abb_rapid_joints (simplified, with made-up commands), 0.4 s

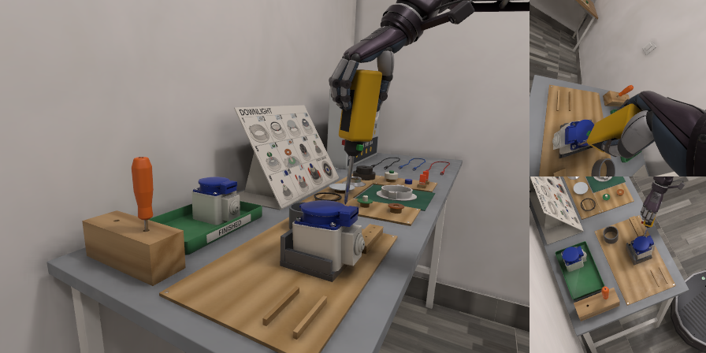R joints 67 126 -59 120 125 -57 -37, 277 -419 276, 9 -6 -99, 88 48 5, 37, tips 13 14 105, 17 63 105, 3 65 105, -11 65 102, -23 60 92. Torso joints 645. Base. Camera 268 138 283, 28 -93 -23, -96 -29 0
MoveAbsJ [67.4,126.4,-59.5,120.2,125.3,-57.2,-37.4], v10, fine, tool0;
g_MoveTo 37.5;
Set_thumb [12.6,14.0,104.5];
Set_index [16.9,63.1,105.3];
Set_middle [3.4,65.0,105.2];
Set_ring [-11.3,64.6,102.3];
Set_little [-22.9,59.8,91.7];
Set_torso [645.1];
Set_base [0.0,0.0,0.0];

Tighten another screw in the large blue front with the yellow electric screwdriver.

MoveAbsJ [53.6,128.7,-46.4,126.6,116.5,-50.4,-6.5], v150, fine, tool0;
g_MoveTo 22.2;
Set_thumb [12.3,36.0,99.6];
Set_index [16.3,52.5,103.1];
Set_middle [3.3,57.5,103.6];
Set_ring [-10.1,61.7,101.9];
Set_little [-22.8,59.7,91.7];
Set_base [-0.1,0.0,0.0];
